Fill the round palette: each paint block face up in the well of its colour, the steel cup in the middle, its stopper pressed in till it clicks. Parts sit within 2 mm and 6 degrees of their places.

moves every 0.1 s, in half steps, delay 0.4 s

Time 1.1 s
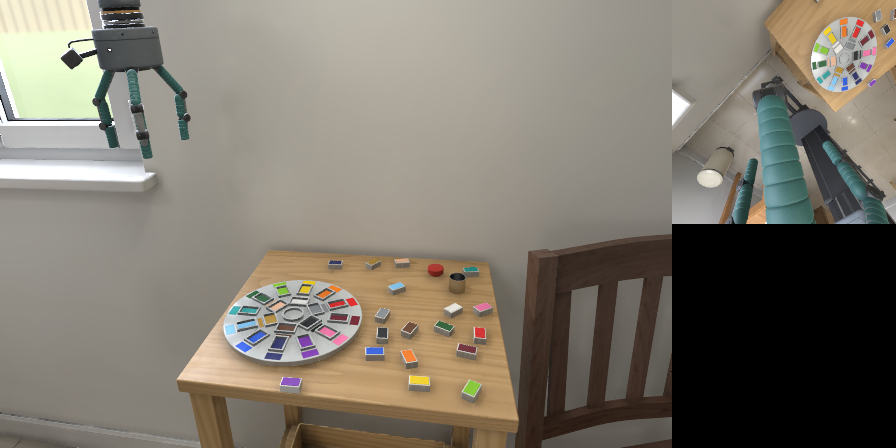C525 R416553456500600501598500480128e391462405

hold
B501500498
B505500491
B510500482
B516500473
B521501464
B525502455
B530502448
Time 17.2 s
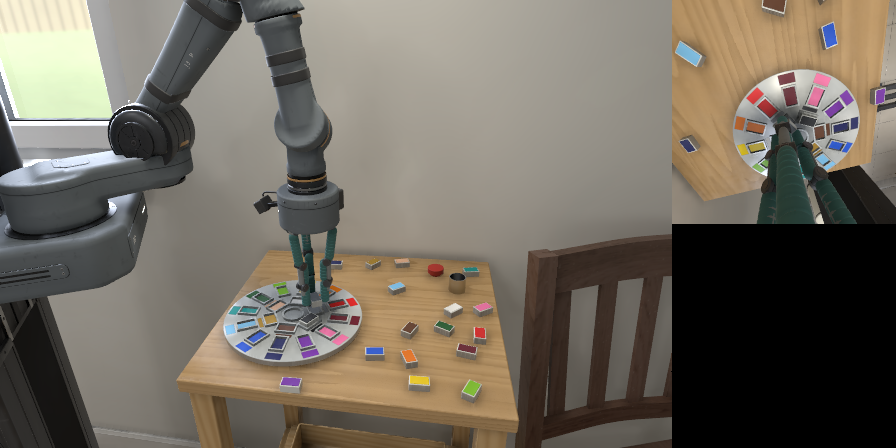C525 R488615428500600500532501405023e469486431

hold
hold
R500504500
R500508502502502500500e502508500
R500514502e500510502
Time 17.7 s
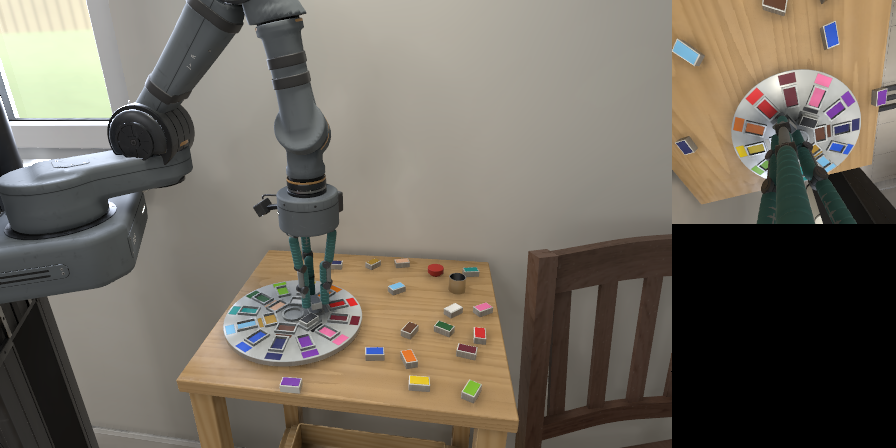C525 R488617428500600500532500405023e470486431

R498514502500500500510
R500510500498500500506
hold
hold
hold
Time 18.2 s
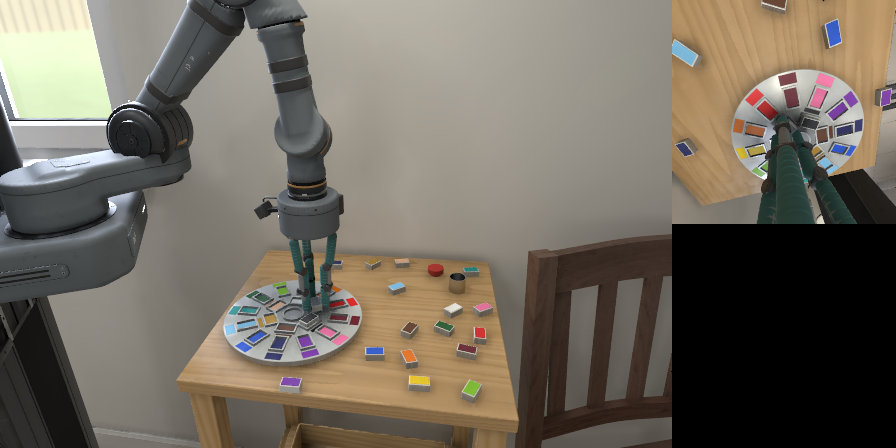C525 R488618429500600501531501405023e470488431

hold
R502486500
R510472498
R534468491500508500500
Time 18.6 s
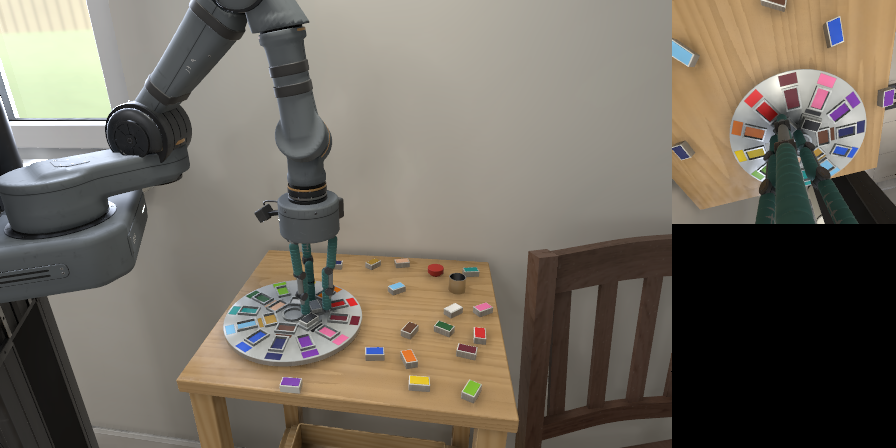C525 R488620429500600500531500405029e471489432

R560474482500516500506
R581480476500518500500
R591486473500518500500
R595492473500520500500
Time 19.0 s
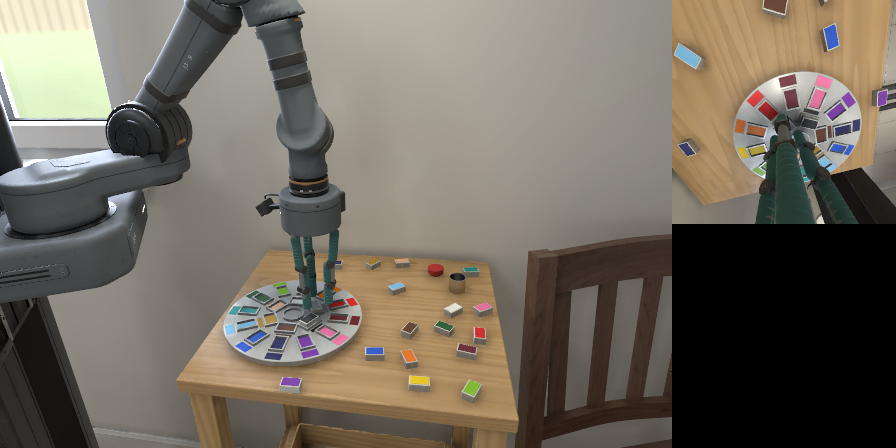C525 R489617429500600500532500405029e469487432

R595496473500520498500
R595498471500518498500
R595498471500518498500
R595502473500520498500
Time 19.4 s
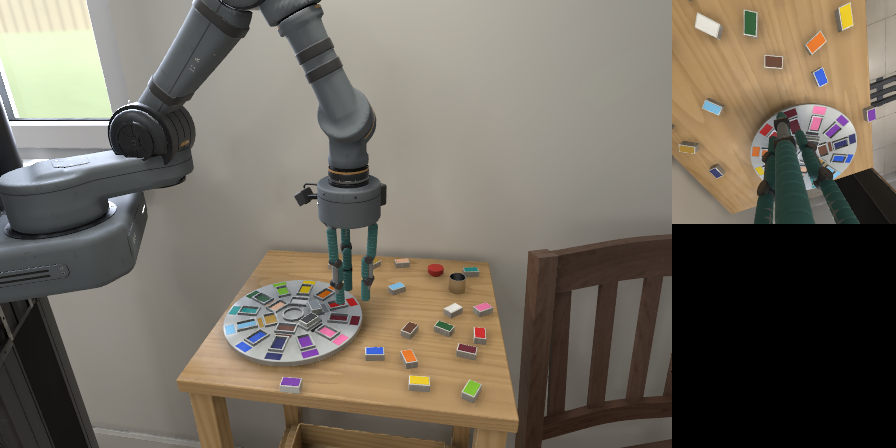C525 R505612424499600500519500402035e473488430

R597504473500518498500
R597506473500518496500
R595510471500518496500
R585514476500518496500
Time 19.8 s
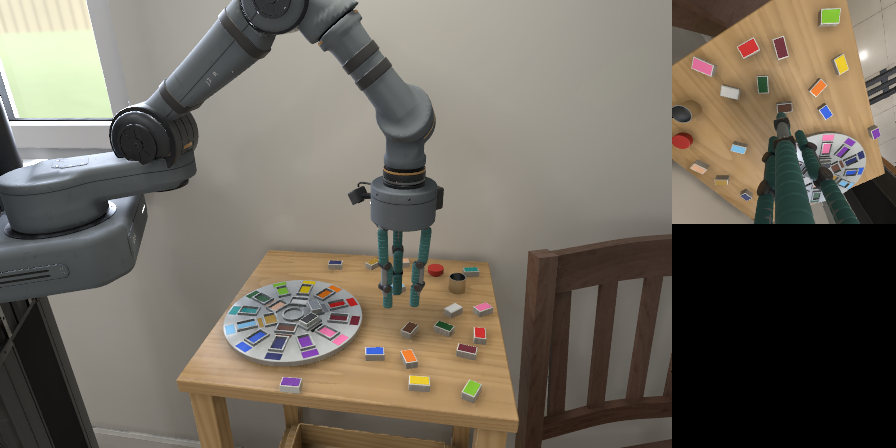C525 R528611417499600500503500400035e483496425

R573516480500520496500
R552516487500518498500
R532516491500514498500
R516516496500508496500
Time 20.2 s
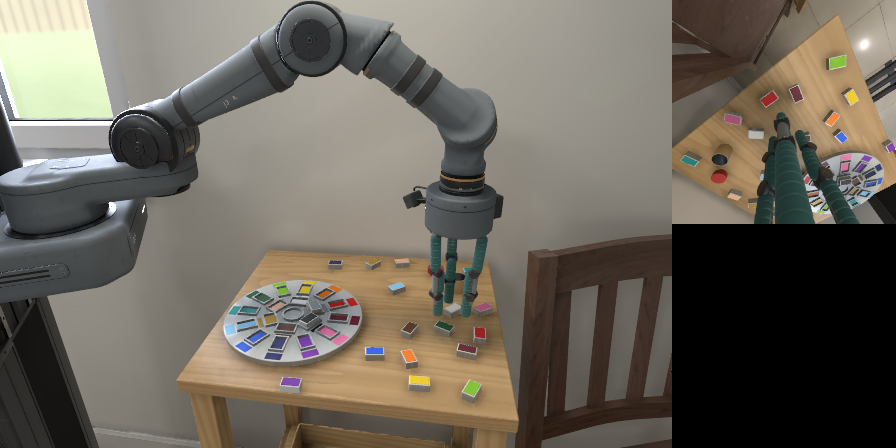C525 R547613412499600500489499401035e495510419

R506512500
R500508502
R500504500
hold
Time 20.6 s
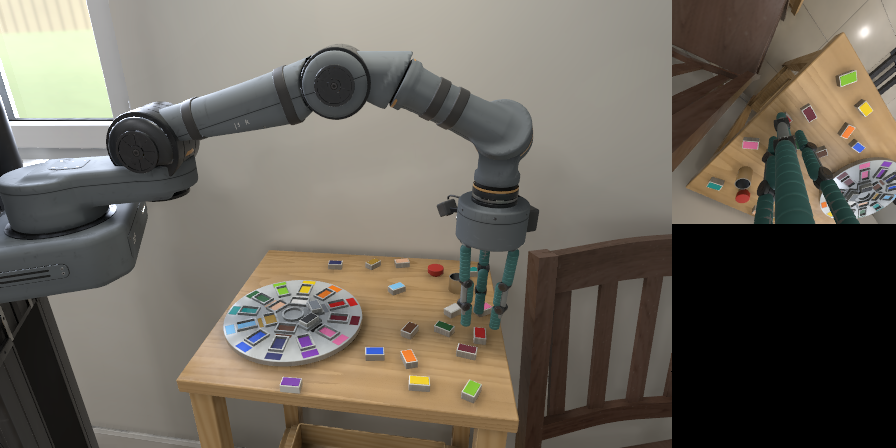C525 R557616409499600500477499403035e501523415

hold
hold
R500510498
R502518498
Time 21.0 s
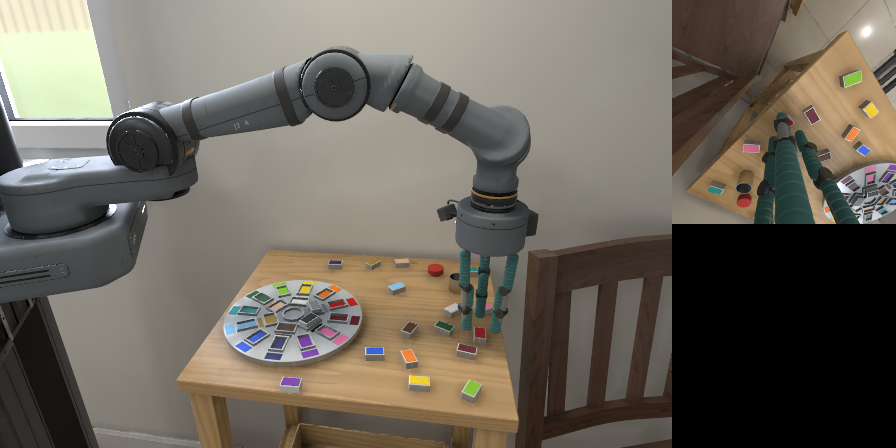C525 R557618409500600500477500403035e502524415

R502522498
R500520500502500500485
R500514500
R500506500500500500500
hold
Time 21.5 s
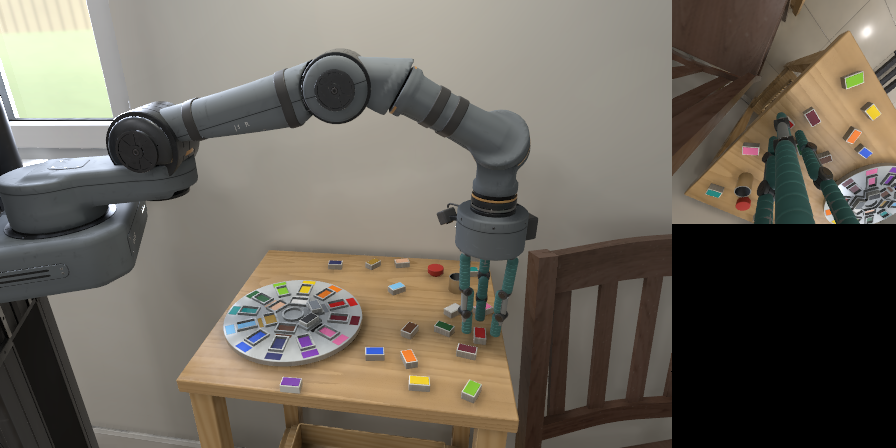C525 R557620409500600500477500403035e502525415

hold
hold
R502500500500500500496
hold
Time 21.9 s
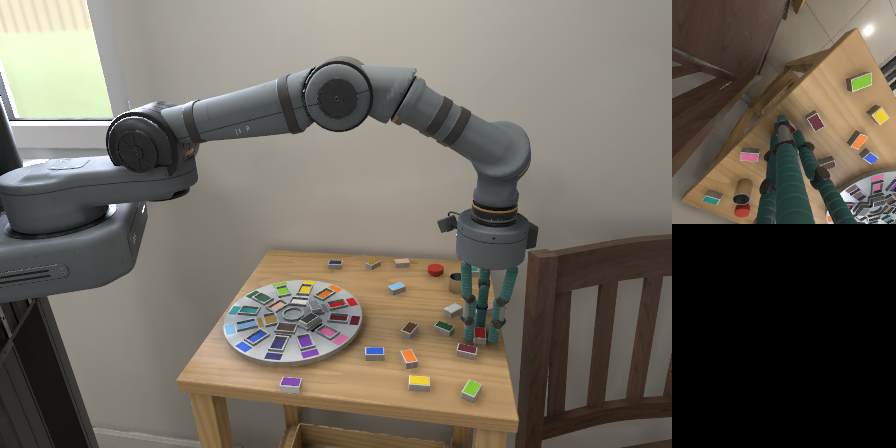C525 R557623409500600500477500403024e502527414

R500500500
hold
hold
hold
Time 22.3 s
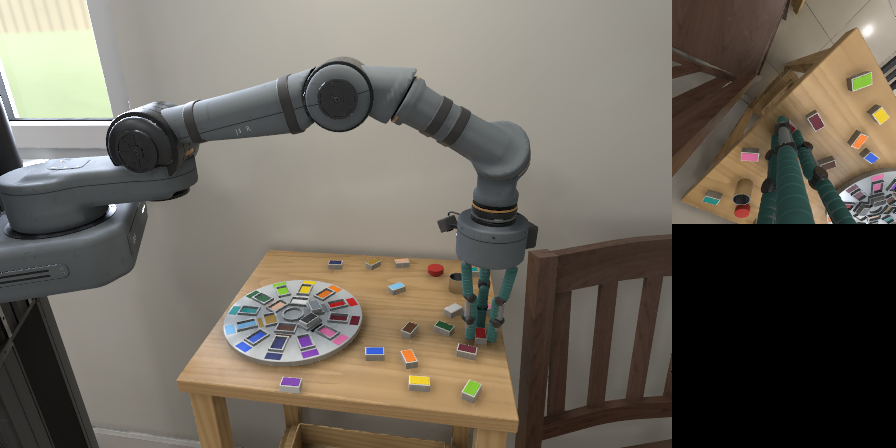C525 R557623409500600500477500403023e502527415

R498486500
R492470502500502500500
R470460511500514500500
R447460522500528500500
R431468528498534502500
R423476530498534502500
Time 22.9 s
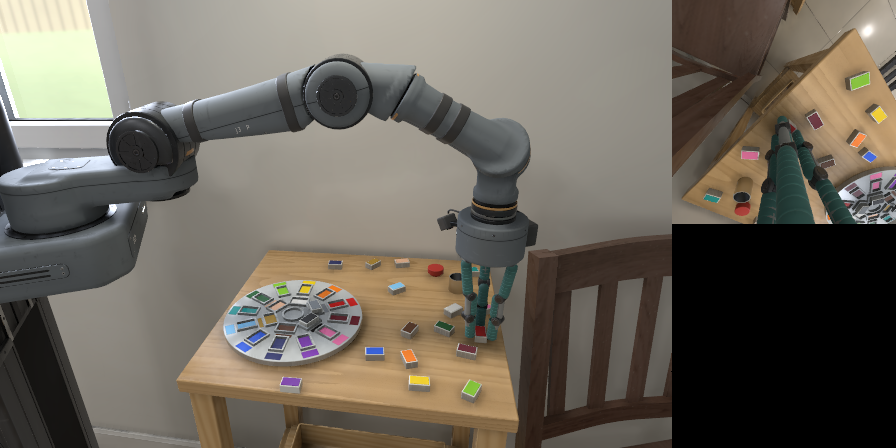C525 R557622409500600500477500403023e502526415

R421486530500534502500
R421490530500534502500
R421494530500536504500e453464533
R421496530500534504500
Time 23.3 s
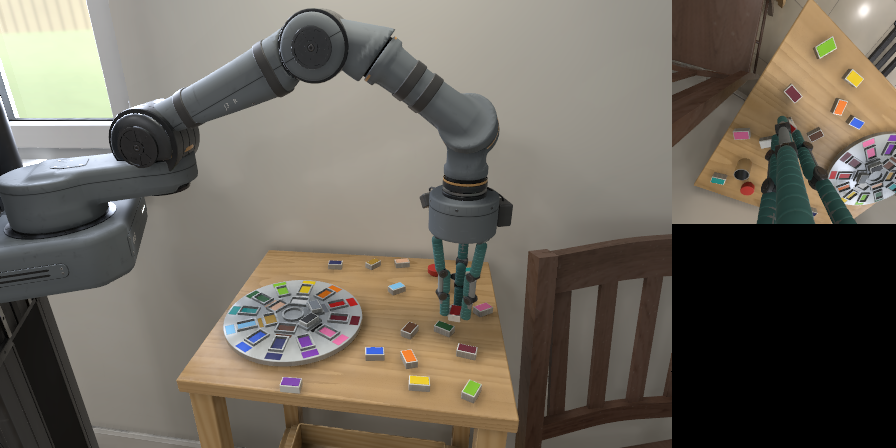C525 R546613414501600500458500409023e495512419

R423498530500534502500
R423500530498534502500
R421502530500534502500
R423506530500534502500
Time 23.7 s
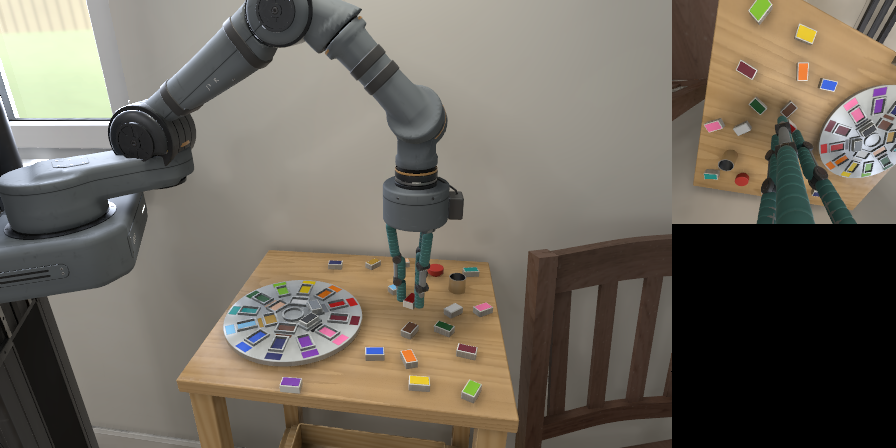C525 R531611419501600500438501421023e484500427

R429510528500534502500
R437514526500534502500
R453516519500532502500
R472516511500526502500
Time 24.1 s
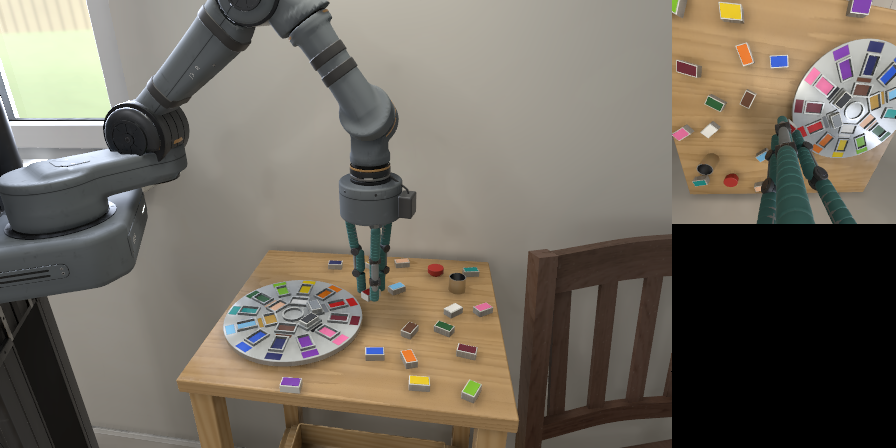C525 R512611426501600500418501442023e474494433

R488516504500514502500
R498512500
R500508500
R500506500500500500500
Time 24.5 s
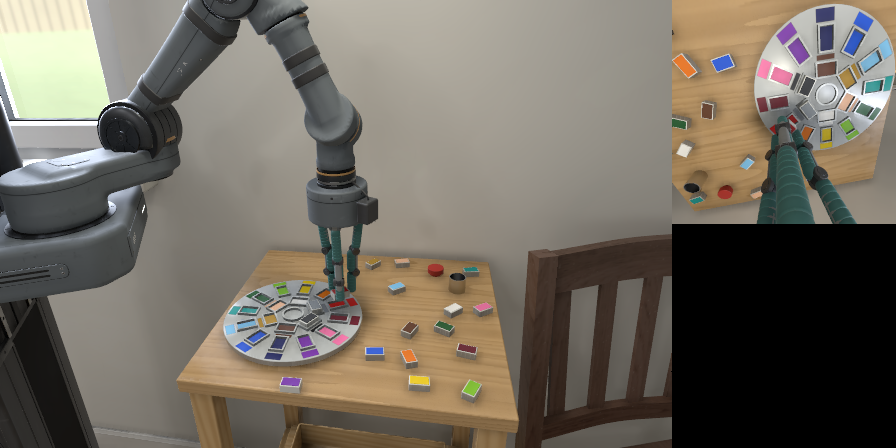C525 R501614431501600500408501462023e467491437

hold
hold
hold
R500502500500504500500
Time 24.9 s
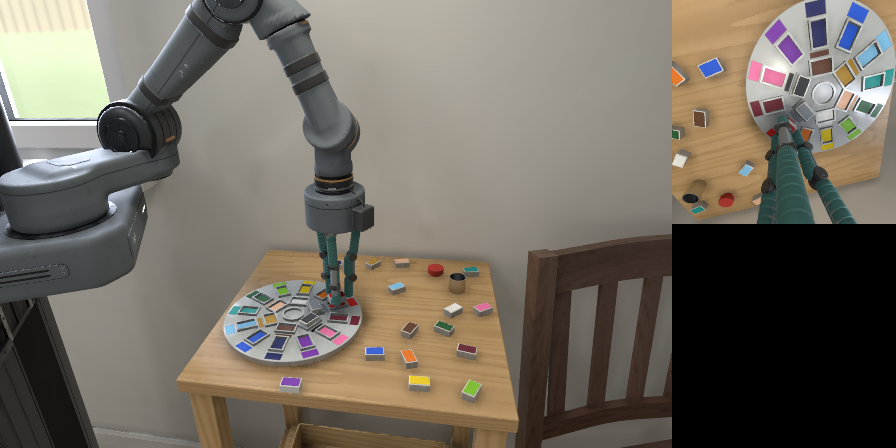C525 R499617432500600500405500468023e468493437

R500504500498508500500
R500510500
R500512500500504500510
R500510500500502500506
hold
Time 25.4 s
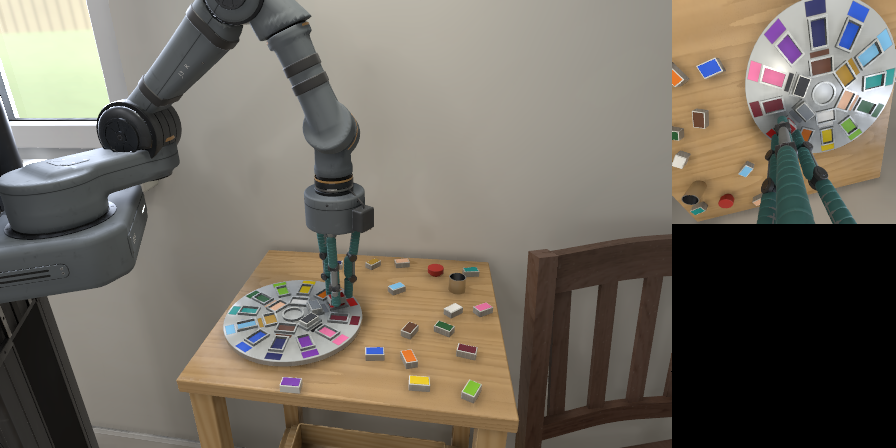C525 R499617432500600501405500469023e469493437

hold
hold
R500500500
hold
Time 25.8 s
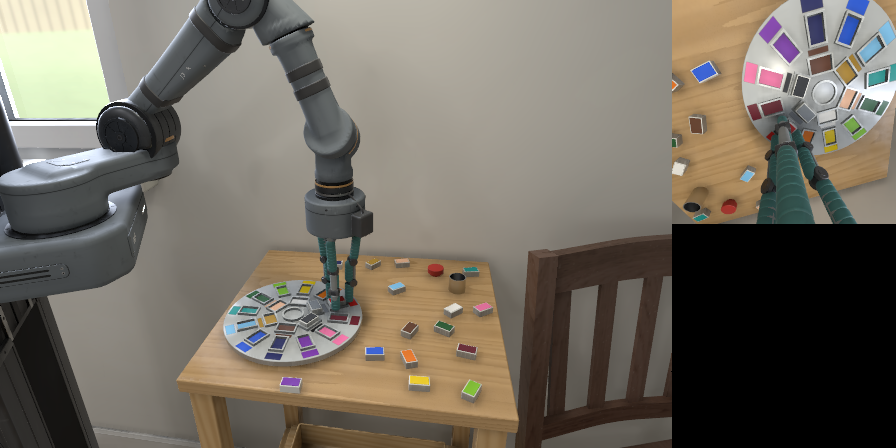C525 R499620432500600500404500472027e470495437

hold
R502486500
R510472498
R536466497500498498500
R564472496500494498506
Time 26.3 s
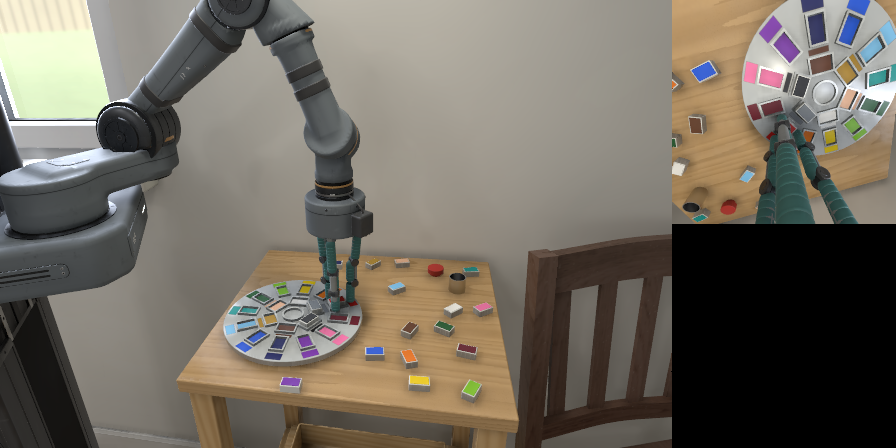C525 R499620432500600500404500472029e470495437

R588480493500494500500
R602486493502494500500
R608490491502494498500
R610496491500494496500
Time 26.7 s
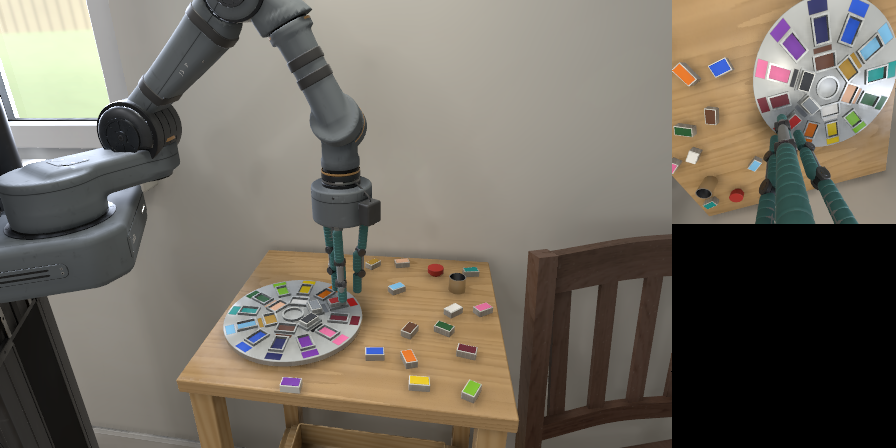C525 R504614431501600500404501471029e469492437

R610500493500494496500
R610502493500494496500
R610506493502494496500
R608510493502494496500
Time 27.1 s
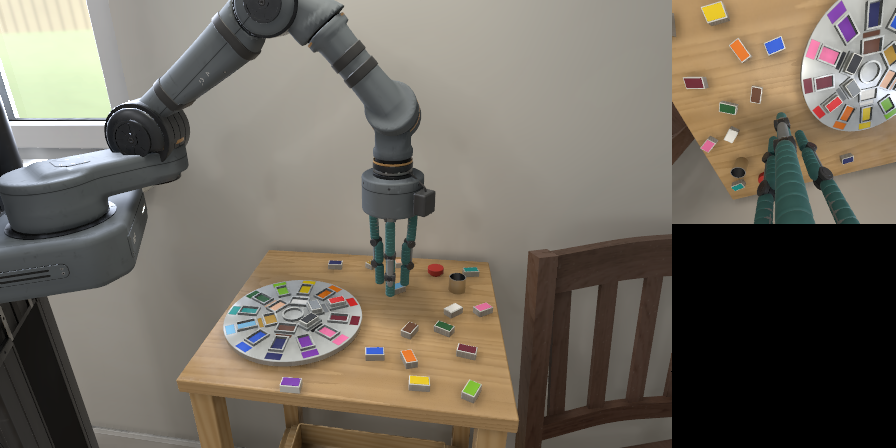C525 R526611430500600500406500467035e479498435

R594514493500494496500
R578518494500494496500
R554520496502494496500
R532520497502494496500
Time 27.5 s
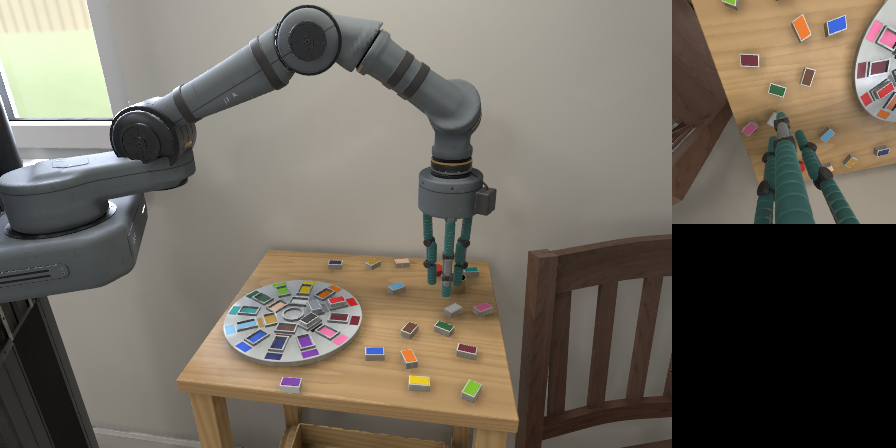C525 R549611428501600500407501463035e492510431

R516516500
R506512502
R502508500
R500506500
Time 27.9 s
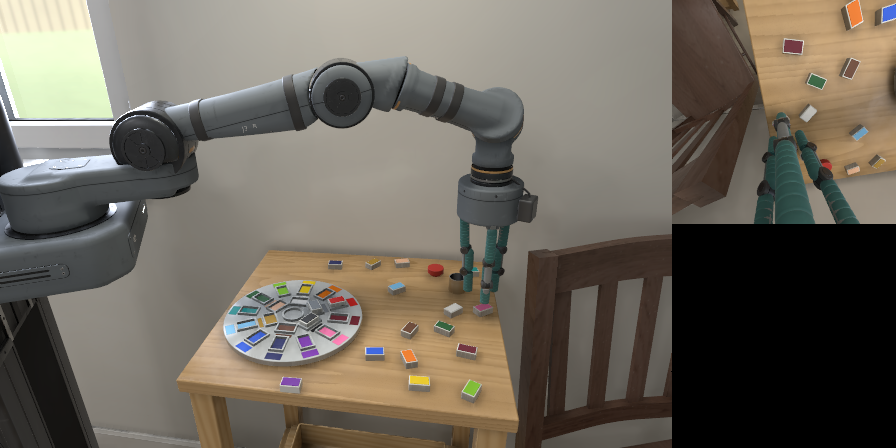C525 R563615427502600500409502459035e503529426

hold
R500502500
hold
hold
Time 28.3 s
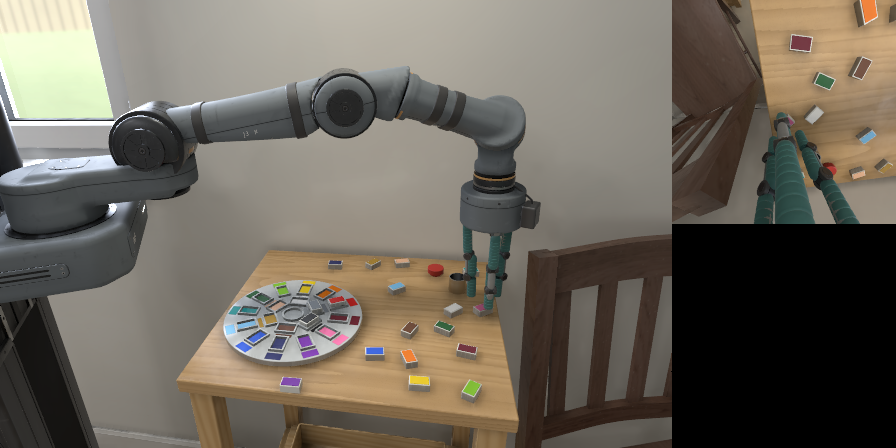C525 R564617427503600500409503458035e503532426

R500508500
R498518500
R500522500
R500520500500500500485
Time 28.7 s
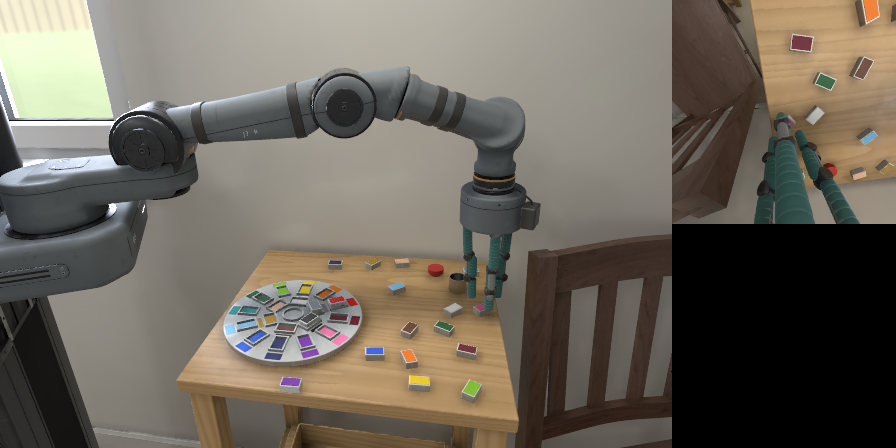C525 R564618427503600500409503458035e503532426

R500514500
hold
R502502500
hold
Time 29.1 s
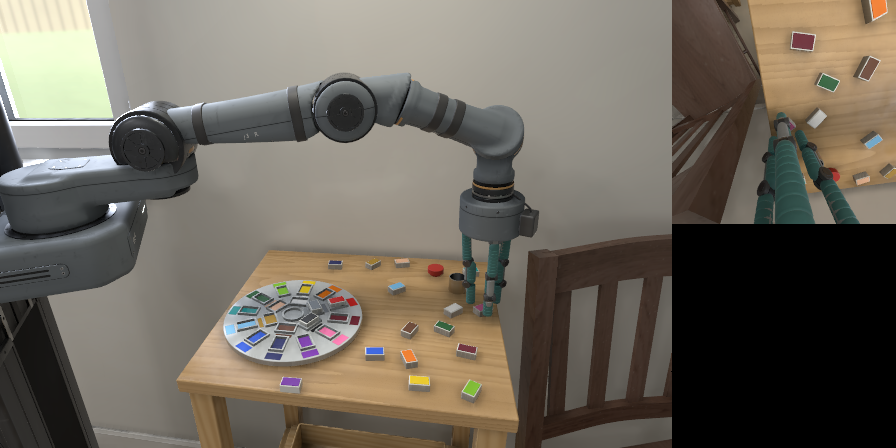C525 R564621427503600500409503458035e504534426

R500500500
R500500500500500500496
hold
hold
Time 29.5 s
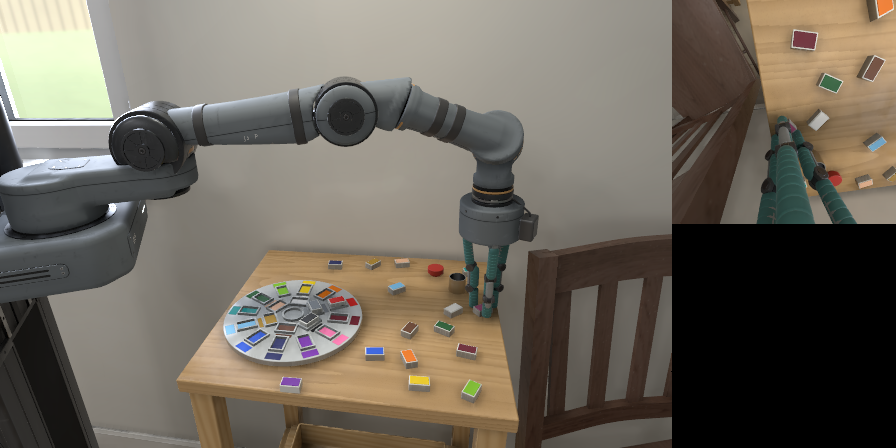C525 R564623427503600500409503458023e504535426

R498486500
R492470498500502500500
R470460493500514500500
R444460486500528500500
R426466484500534502500
R417474482498536504500e448432515
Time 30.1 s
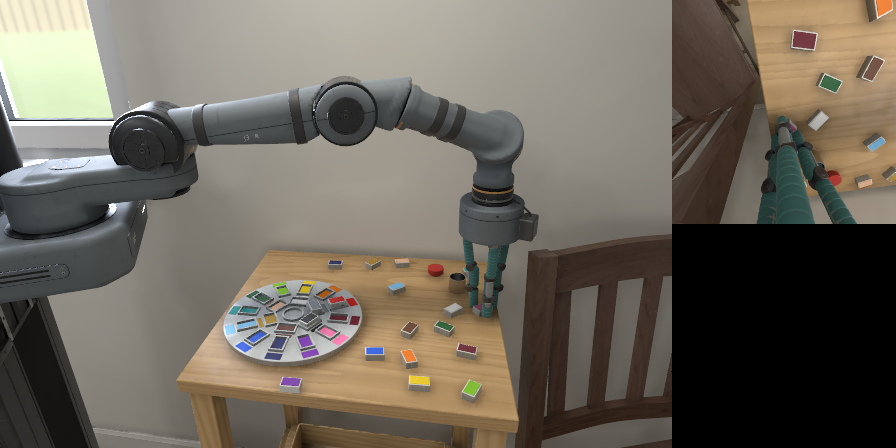C525 R564622427503600501409503458023e504534426

R417484482498536504500
R417490482500536504500
R417492482500534504500
R417494480500534504500
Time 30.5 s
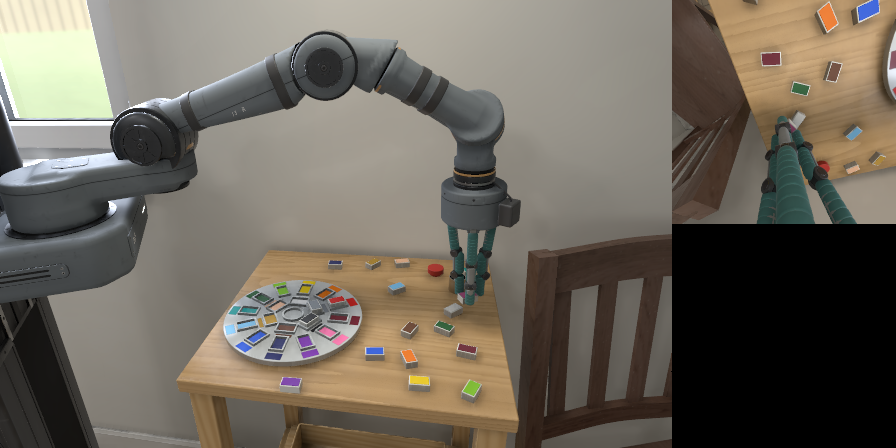C525 R554614425504600501404504474023e496517428

R417496480500536502500
R417498480498536502500
R417500482498534504500
R419502482500534504500
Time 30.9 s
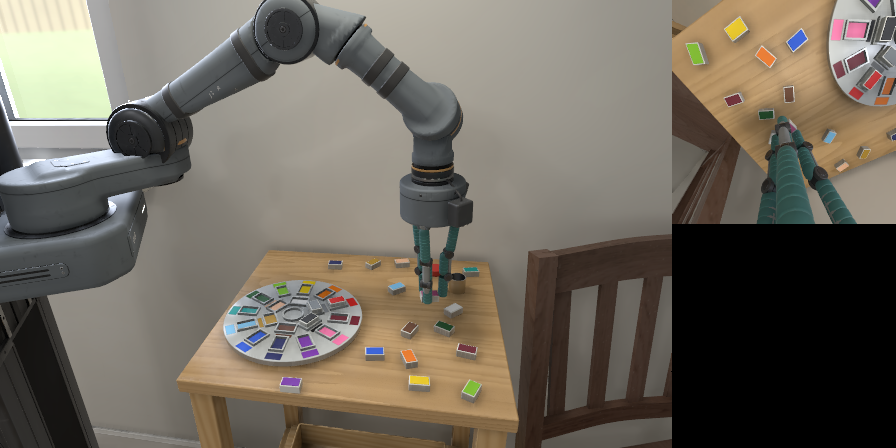C525 R537611421504600500400504500023e485505429

R419504480500534502500
R419506480500536502500
R424510484500536502500
R434514486500534504500
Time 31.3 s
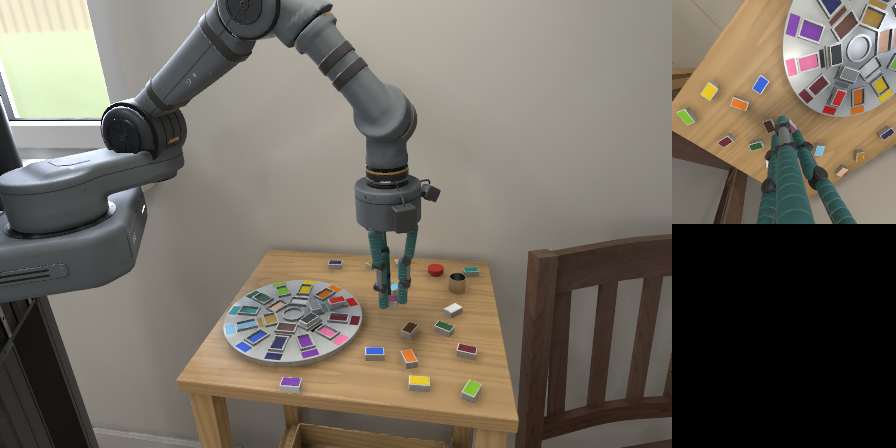C525 R521610417503600499403503523023e474497429

R454516489498530504500
R472516493498526502500
R486514496500516502500
R496512500500506500500
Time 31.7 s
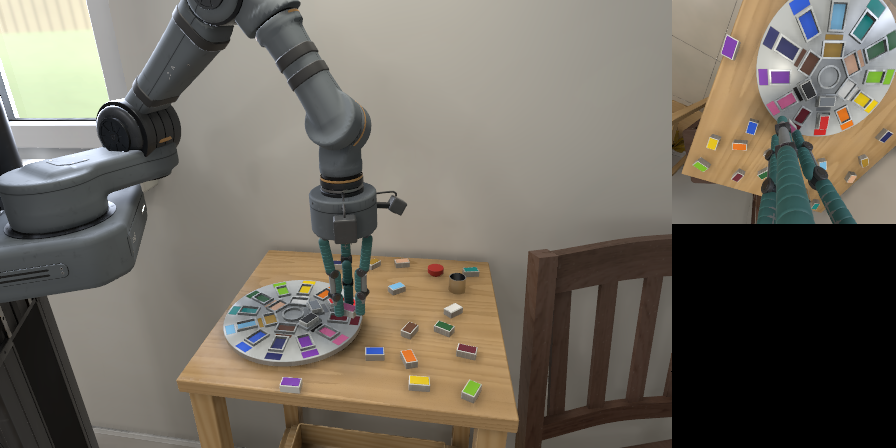C525 R502611412503600499414503551023e464492428

R500510500
R500506500
hold
hold
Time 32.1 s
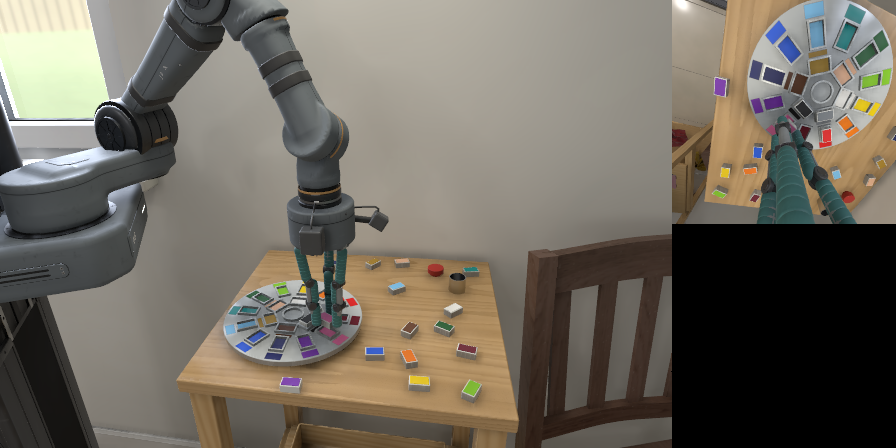C525 R495614411501600498424502565023e462493426

hold
hold
R502506500500498500500
R502510500500496500500
R500514500
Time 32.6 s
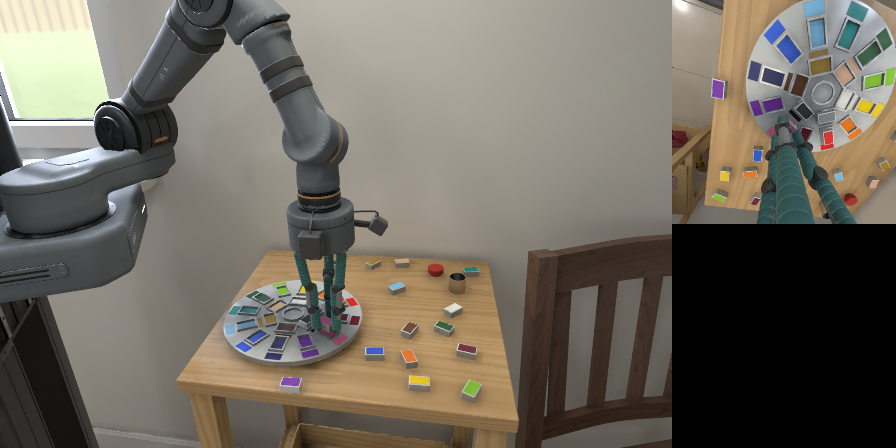C525 R495616411501600498425502566023e463494426

R500514500500498500510
R500510500500500500506
hold
hold
hold
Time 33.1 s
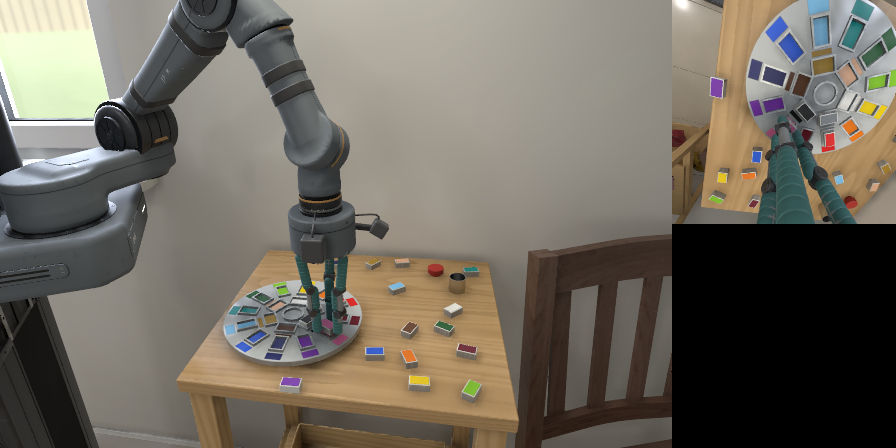C525 R495618411501600498424502565023e464495426

hold
R500486498
R504470498500498500500
R514466492500486500500
R524472485500472502504
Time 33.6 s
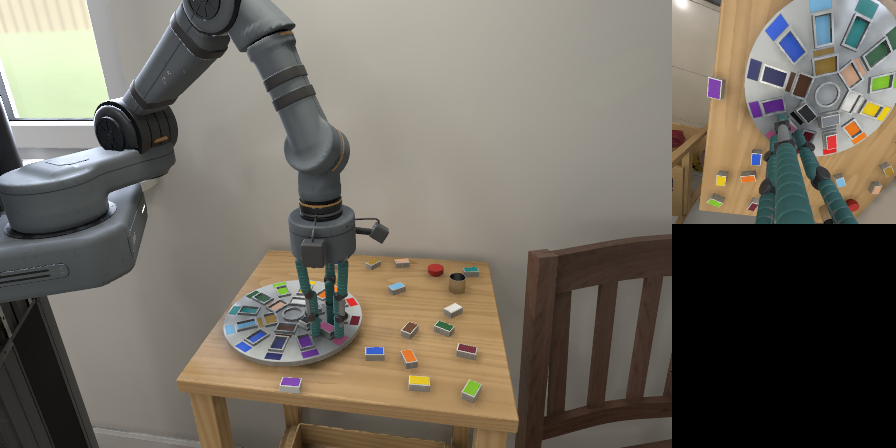C525 R495619411501600498424502565029e465496425

R531484481502466502500
R537492479502466502500
R537498477502468500500
R537502477500468500500
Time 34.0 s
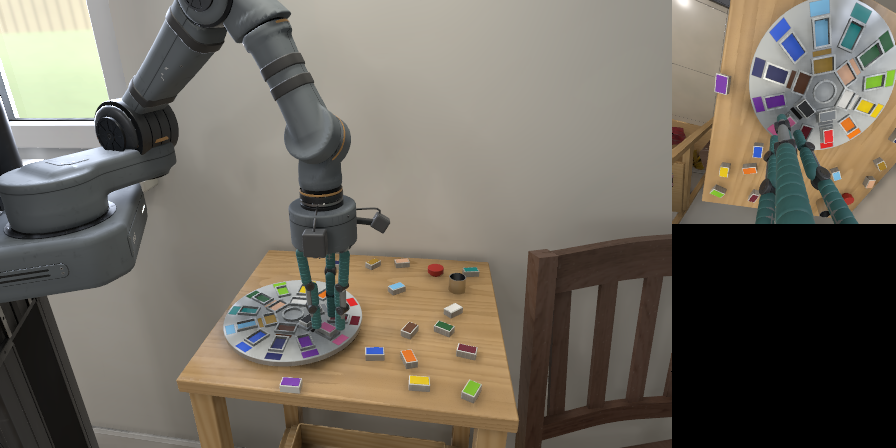C525 R496614410501600498421502562029e463493426

R535508479500466500500
R535512479502466500500
R533518479502468500500
R529524481500470500500
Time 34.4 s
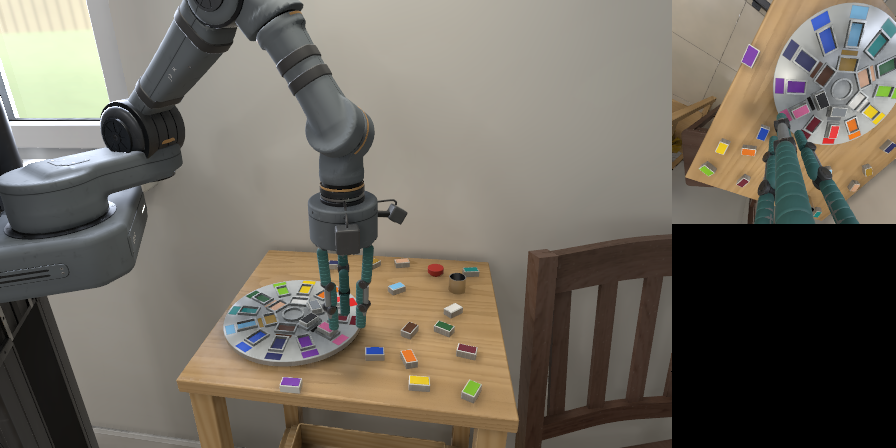C525 R504612405500600499408500540033e468494422

R520524489500476498500
R510518496500486498500
R504510498500494498500
hold
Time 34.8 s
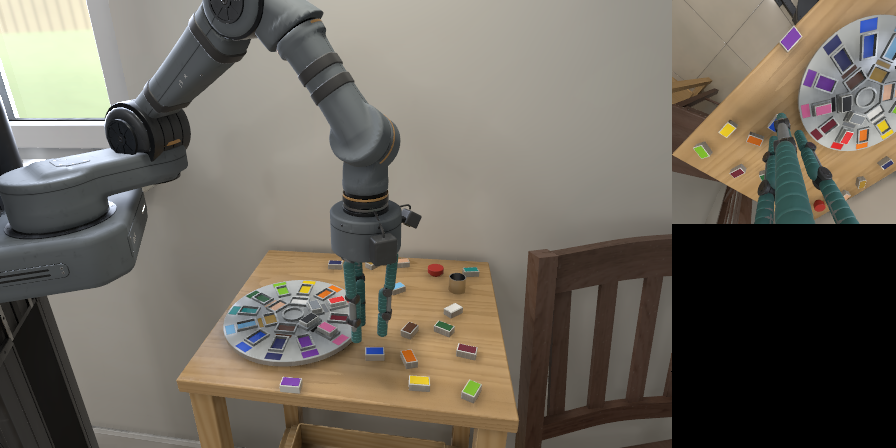C525 R511614401499600500401500516033e474498418

hold
hold
R498514500
R498528500500500500487
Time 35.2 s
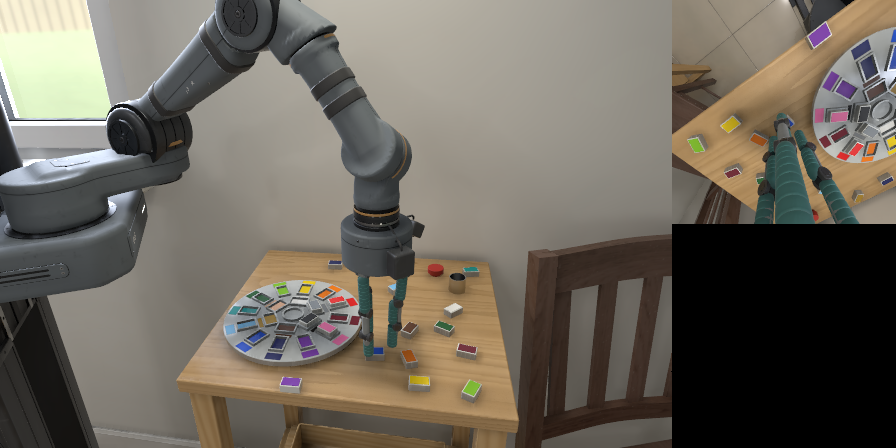C525 R514619399500600500400500504033e477501416

R500524500
R502510500
hold
hold
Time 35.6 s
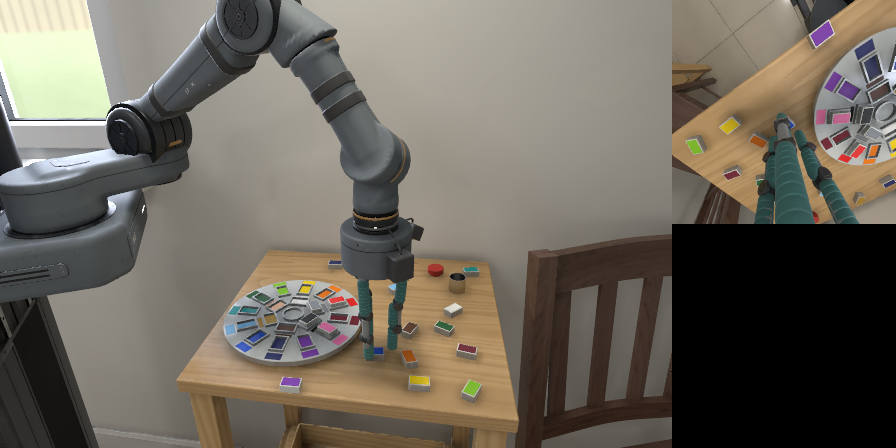C525 R514621399500600500400500504033e477502416

hold
R500500500500500500496
hold
hold
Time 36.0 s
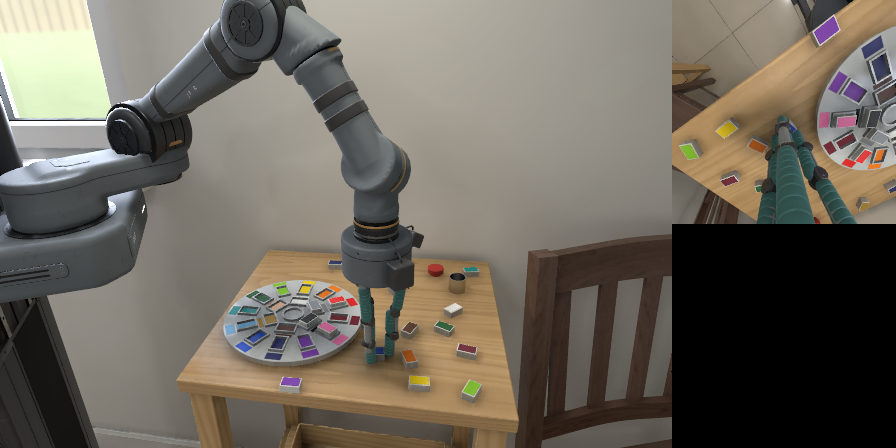C525 R514623399500600500400500504023e479504415

R498486500
R492470500500498500500
R472460507500486500500
R448460511500474502500
R434466514500466502500
R430476516502464502500
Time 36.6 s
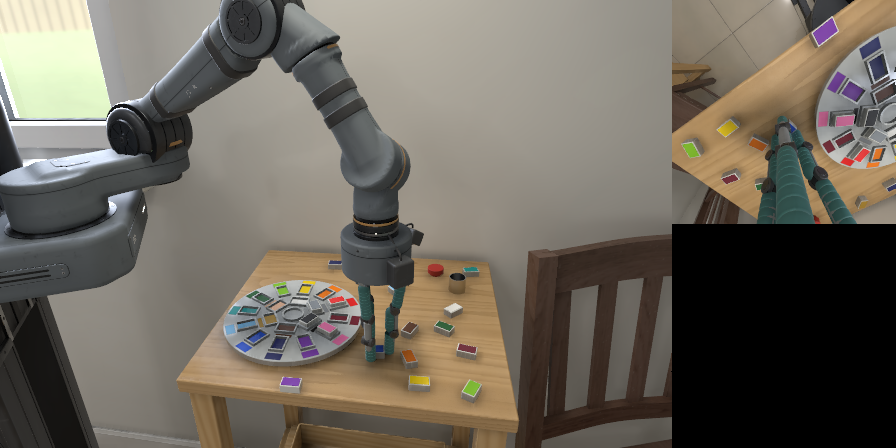C525 R514621399500600500400500504023e478503416

R428486516502466502500
R426492516500466502500e454476515
R424494516500466502500
R424496518500466502500
